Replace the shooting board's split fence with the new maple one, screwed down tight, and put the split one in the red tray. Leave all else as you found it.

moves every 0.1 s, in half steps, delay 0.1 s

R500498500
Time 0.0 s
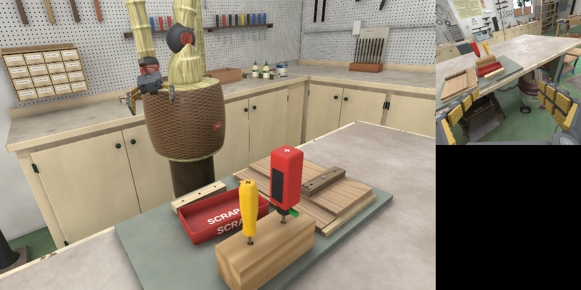C524 R439555469517541410402515488132e429423533

B502496500
B506486500
R500498500 B512472500
B518460500
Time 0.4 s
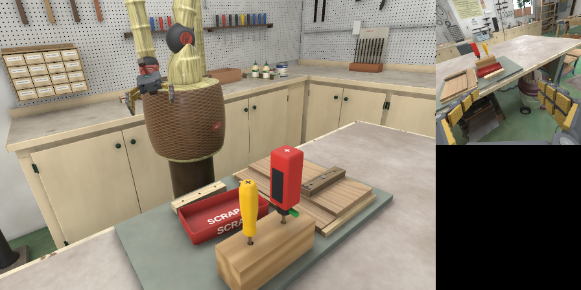C524 R438555467517541410402515488132e429423531

B522450501
B524445501
B525443501
B523447500
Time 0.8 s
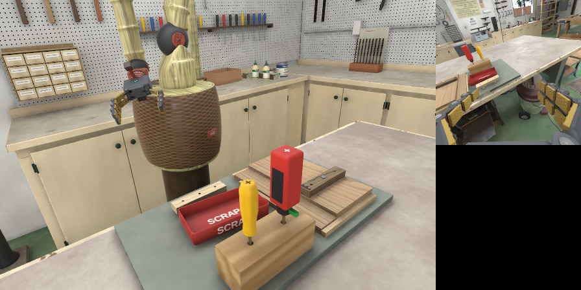C524 R432555440518541411402515488132e422423505

B520455500
B515466500
B509479500
hold
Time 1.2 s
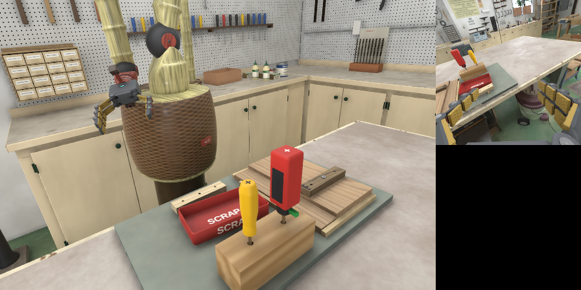C524 R428556425518541411402515488132e419423491

hold
hold
hold
hold
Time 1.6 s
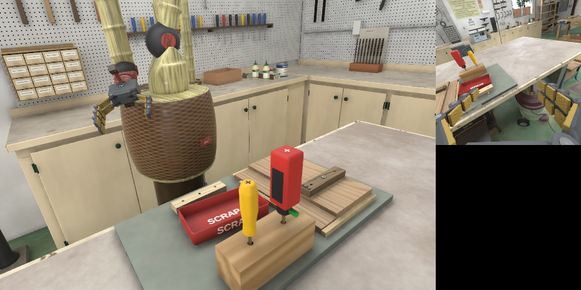C524 R428555426517541410402515488132e418423489

hold
R498498499
hold
hold
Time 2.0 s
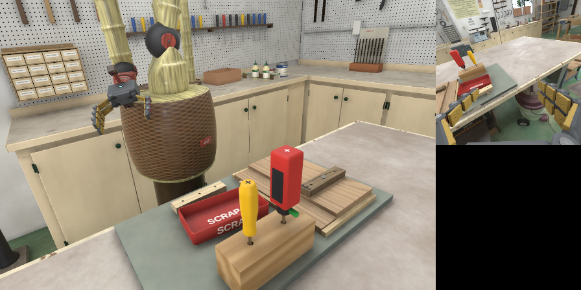C524 R428555425518541411402515488132e418423489

R516492493501492506460
R532486479504484511460
R549480465505476517460
R558478459507472521500
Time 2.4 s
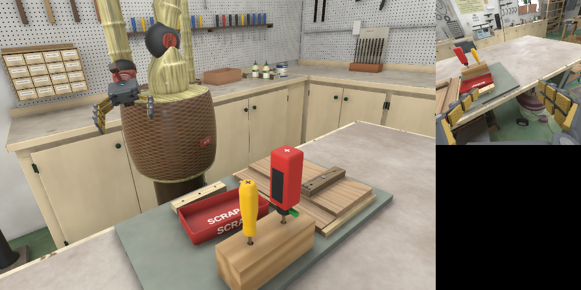C524 R433553421523544413403509479129e425419488

R565476457507468523460
R565474457507466523460
R565474457507466523466
R563474456507466523500
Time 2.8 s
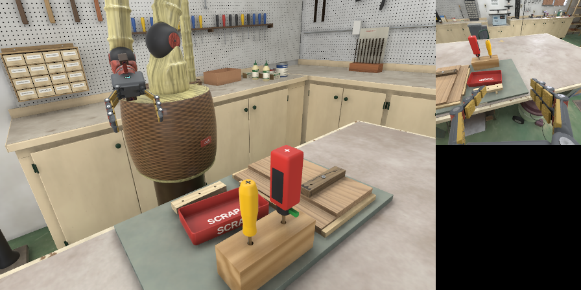C524 R445550413533552421408497460100e435414489

R562474458505466522500
R561474456505466522500
R561474456507466523500
R561474456507466523500
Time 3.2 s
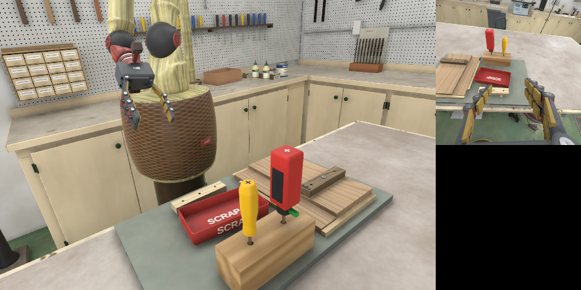C524 R458546404541562433422485439080e442408491

R561474456507468523500
R561474456505468522500
R561474456507466521500
R559476458508466522500
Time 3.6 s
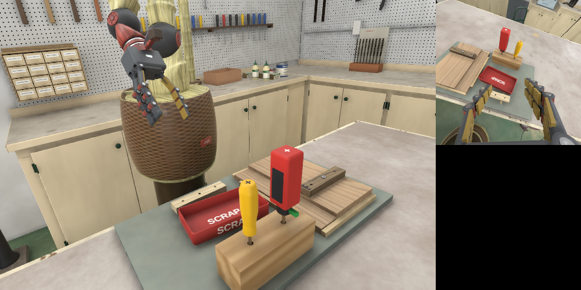C524 R471541395543572446441477422080e445404489

R559476455507468523500
R561474456505468522500
R562474458507466521500
R562472458507466521500
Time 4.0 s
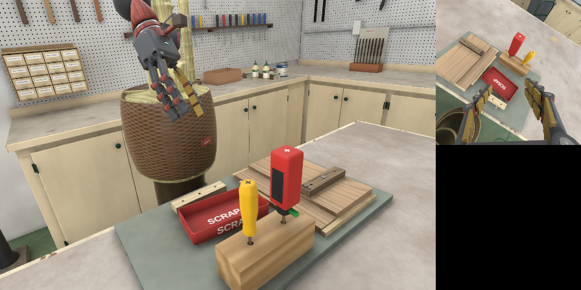C524 R484537386542582461465475410080e449399480

R562474458505468522500
R561474459505468522500
R561476459505468522500
R561480459507468523500
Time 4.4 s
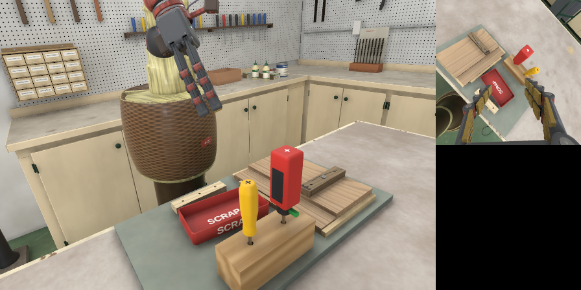C524 R497533376536590475491476403080e455399470

R561486459507468523500
R562490458505468522500
R562494458505468522500
R562498458505468522500
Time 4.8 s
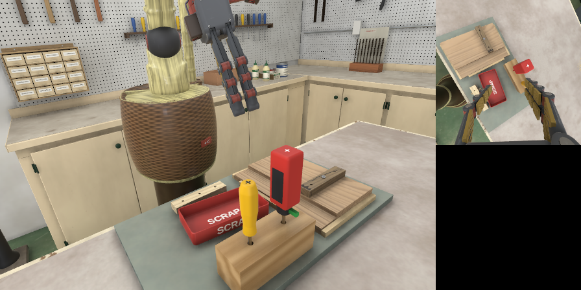C524 R509531367525596487518482403080e463403460

R563502456505468522500
R563508456507468521500
R561508459507468521500
R556506463505472519500
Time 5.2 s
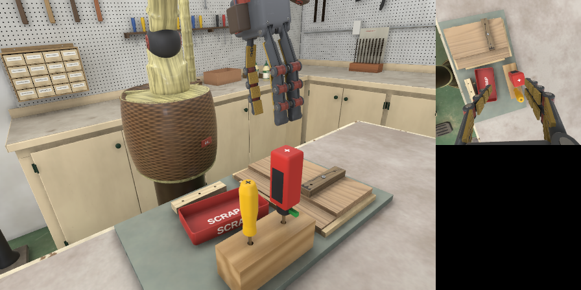C524 R522532358511599496542492410080e474413447

R543504473503478515500
R528502484501486511500
R515498491501492506500
R508496496500494503500
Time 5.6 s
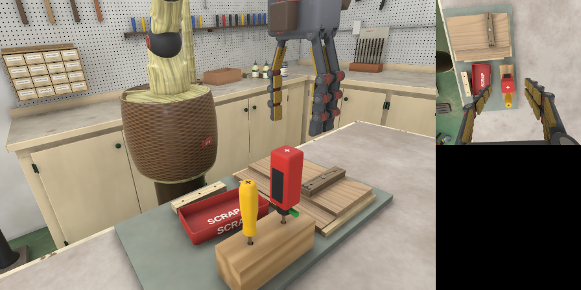C524 R531534352501600500555500416080e483422438

R503498500
hold
hold
hold
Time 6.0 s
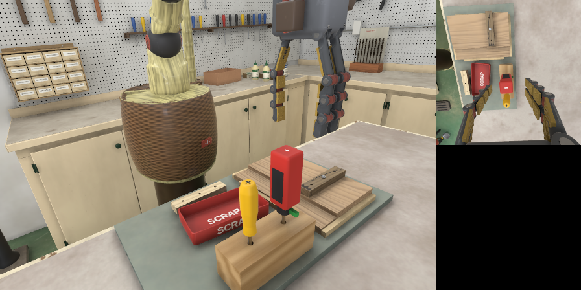C524 R531534351500600501557501418080e485424437

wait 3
R499494504
R498492506
hold
hold
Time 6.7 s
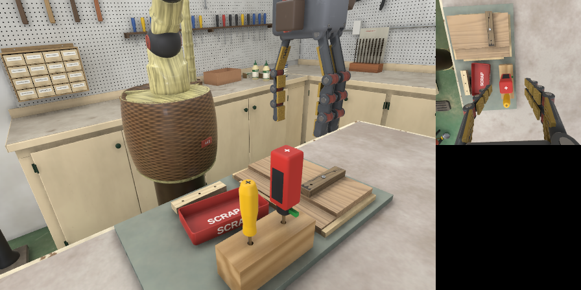C524 R531533351500600501557500418080e484424437

R499496504
hold
R496502505
R489520504
R479544504
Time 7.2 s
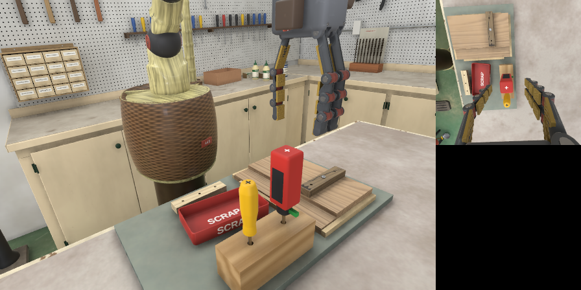C524 R531533351500600501557500418080e484424437

R478570502497498500500
R482586503497498500480
R491596505
R499590504
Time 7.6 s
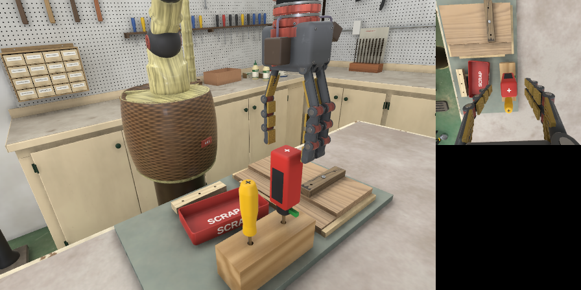C524 R527547351500600500557500418080e484427434

R502576504
R502552504
R499530504
R499514504
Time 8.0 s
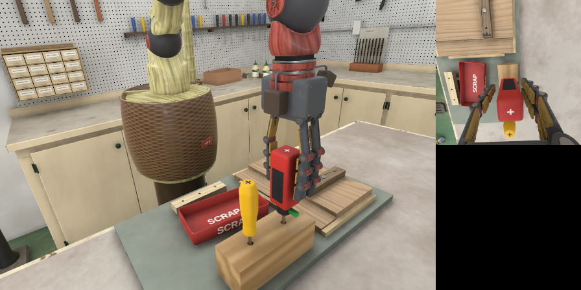C524 R527563351499600500557500418060e487434429

hold
R499498504
R500496503500500500460
R500496503500500500460
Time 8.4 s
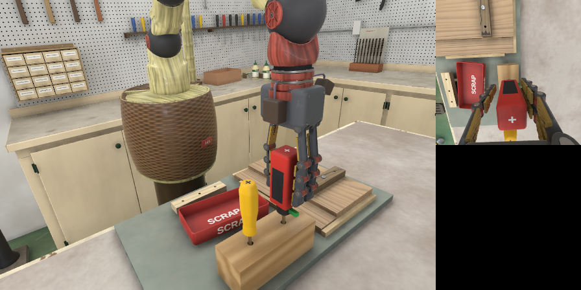C524 R527566352500600500557500418060e487435428

R499496502500500500460
hold
R499496504498500499460
R499496504498500499460
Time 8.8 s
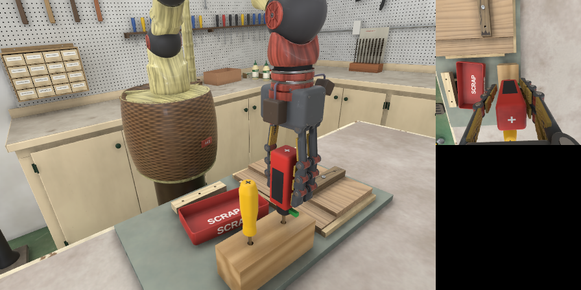C524 R527566351499600500557500418053e487435428

R499496504500500500460
R499496504500500500490
R499496504500500500490
R499496504500500500490
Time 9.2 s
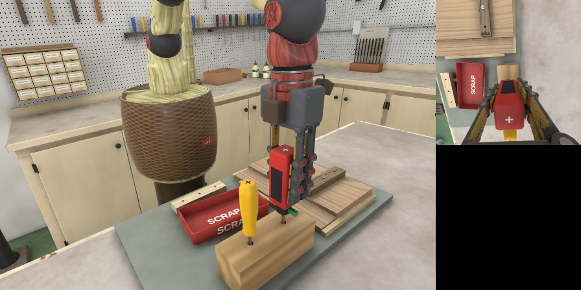C524 R527566351500600499557499418042e487435428

hold
hold
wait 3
R499482504
R499466504
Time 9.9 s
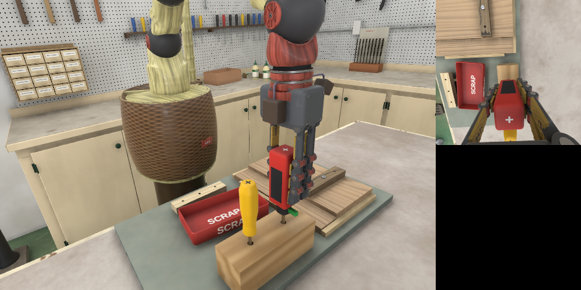C524 R527566352500600499557499418041e487435428

R500440503
R497426503
R497422503
R497430503
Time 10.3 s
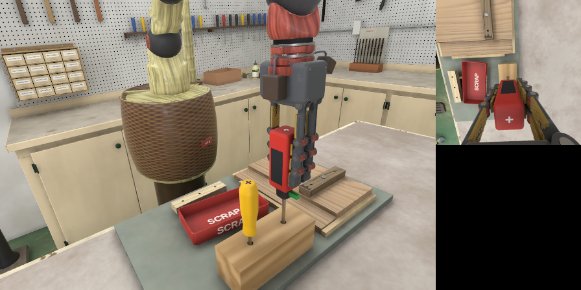C524 R527555352500600499557499418041e486430431

R500452503
R502470501
R500486503
hold
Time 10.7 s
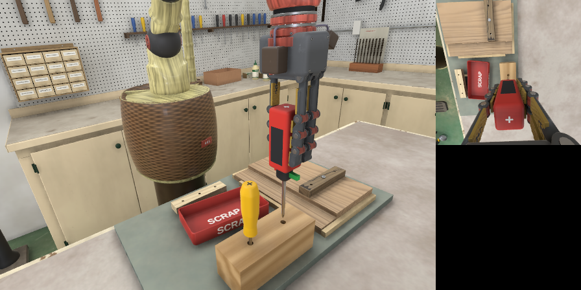C524 R527547352500600500557500418041e484427434

hold
hold
R514494521
R530496542
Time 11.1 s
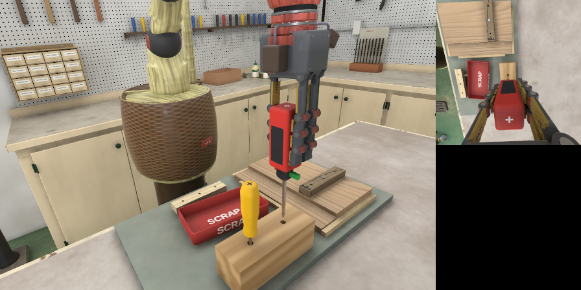C524 R528547352500600500557500418041e484426435

R551498564
R561496577
R568496585
R566498587500500500500
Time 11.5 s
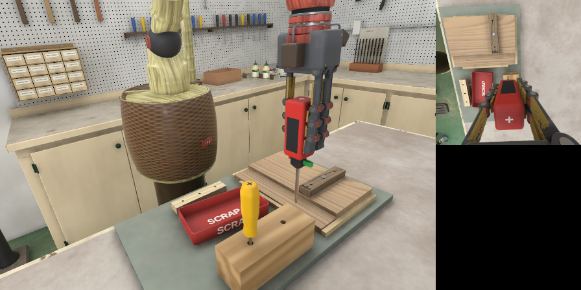C524 R538547364500600499557499418041e488423440

R566498587
R568498585500500500500
R566498587
R566498587500498500500
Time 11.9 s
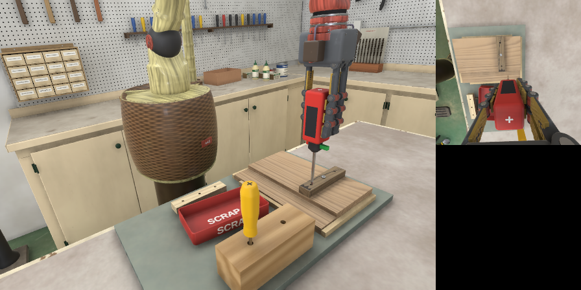C524 R551548382499600498557500418041e494420449

R561498577
R553500565
R533506545
R517512527
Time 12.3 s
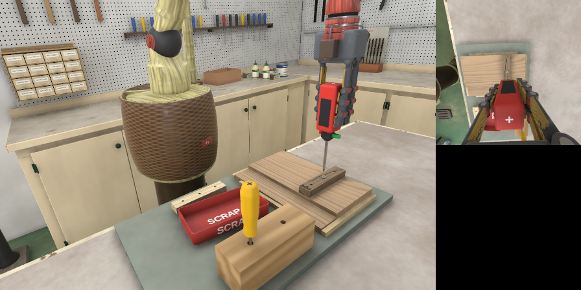C524 R564549397498600498558499418041e501419457

R504512511
R499508502
R497502500
hold
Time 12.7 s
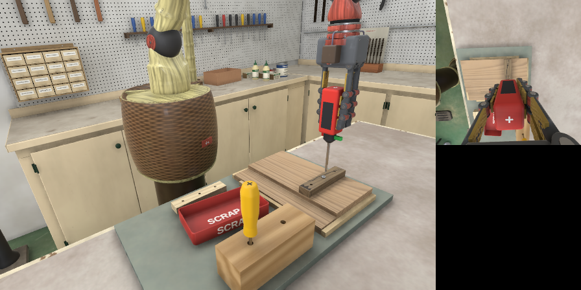C524 R565552398498600498558500418041e502420457

hold
R497494500
hold
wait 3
R496496499
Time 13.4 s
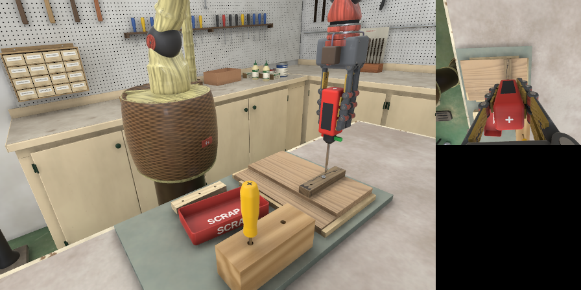C524 R565552398498600498558500418041e502420457

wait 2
R497494500
hold
R496494499
R491498495
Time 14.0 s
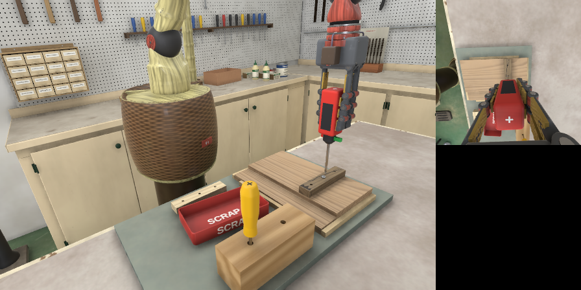C524 R564552398498600498558500418041e502420456

R485500493
R488504496
R493504499
R496502502
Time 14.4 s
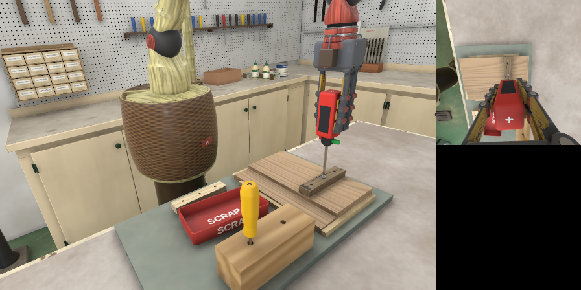C524 R563553397499600499558500418041e501421456

R499498502
hold
hold
R497496500
R497500500
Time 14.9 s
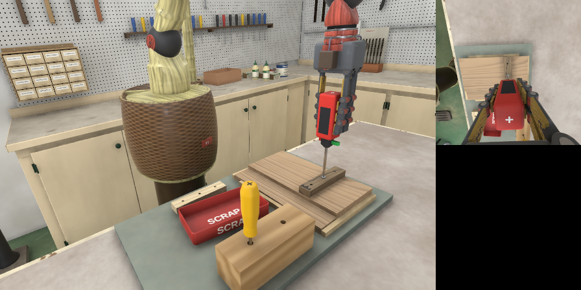C524 R563554397498600499558500418041e502421455

R496504502
R496506502
hold
R497508500499500502500
hold
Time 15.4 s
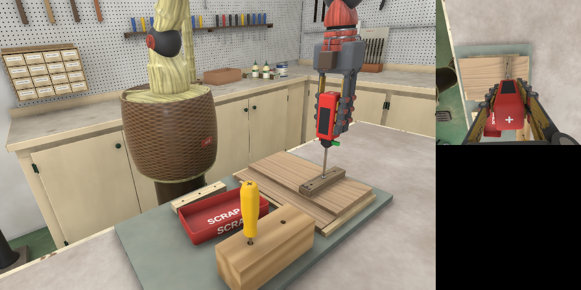C524 R563554397499600498558499418041e502421455

hold
hold
hold
hold
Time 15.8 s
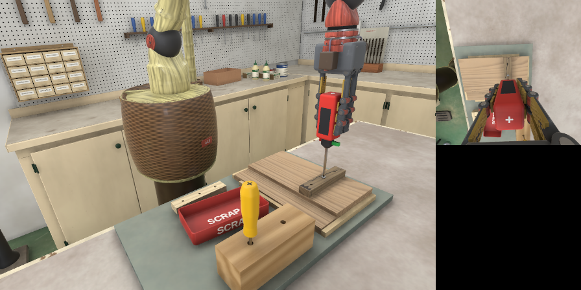C524 R563555397498600499558500418041e502422455

hold
hold
hold
hold
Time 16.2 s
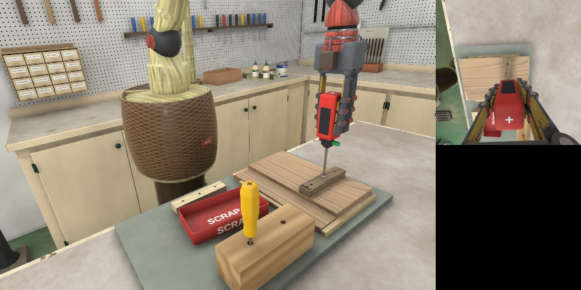C524 R563554397498600499558500418041e502422455

hold
hold
hold
hold
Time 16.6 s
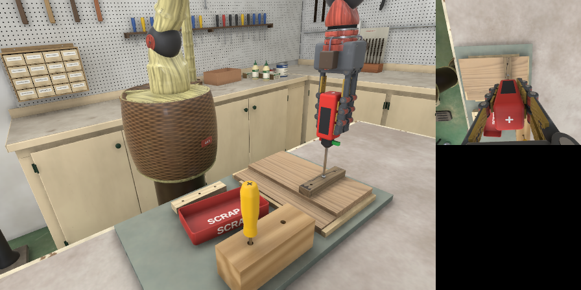C524 R563554397498600499558500418041e502422455

R494506501
hold
hold
hold
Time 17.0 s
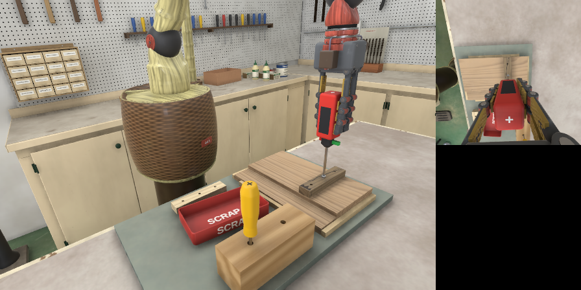C524 R563554397498600499558500418041e502422455

hold
hold
hold
hold
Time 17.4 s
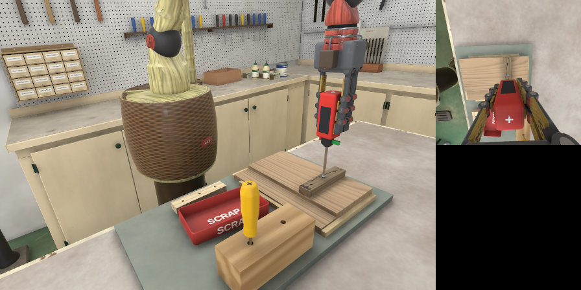C524 R563554397498600498558500418041e502422455

R494508501
hold
R494508501
hold
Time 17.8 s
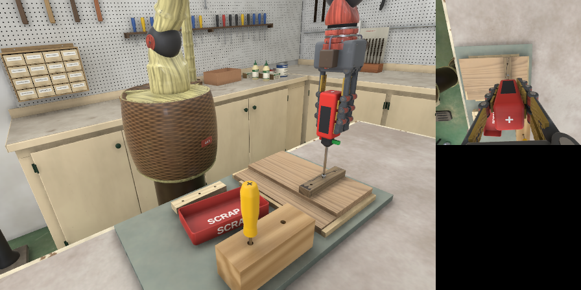C524 R563554397498600498558500418041e502421455

hold
hold
hold
R494508501
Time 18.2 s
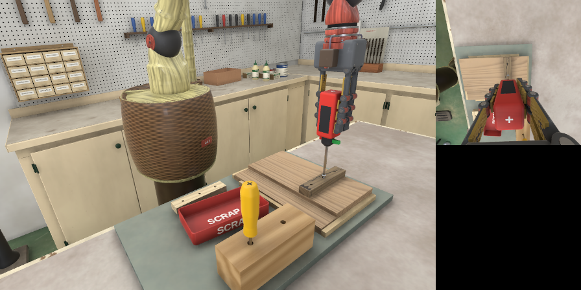C524 R563553397498600498558500418041e502421455

hold
hold
hold
hold
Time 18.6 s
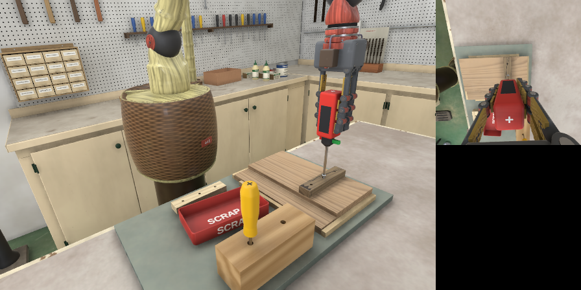C524 R563553397498600498558500418041e502421455

hold
hold
hold
hold
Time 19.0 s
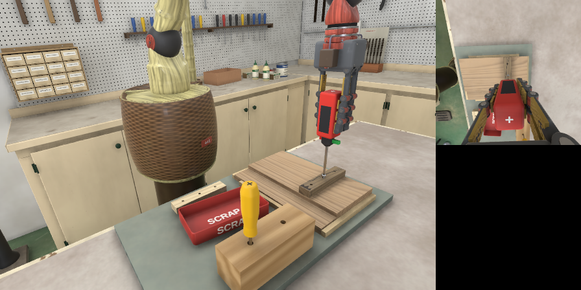C524 R563553397498600498558500418041e502421455

hold
hold
hold
hold
